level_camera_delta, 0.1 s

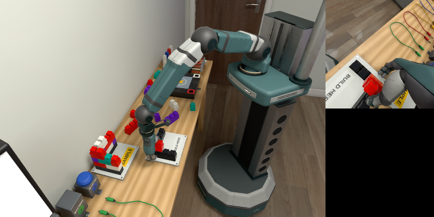R -79 773 659, 18 80 57, -24 60 -76, 67, tips 15 5 124, 21 87 125, 4 88 125. Base. Camera 845, -4 63 77, 100 6 0

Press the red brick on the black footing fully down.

R497498488500500500499t500500500i500500500m500501500
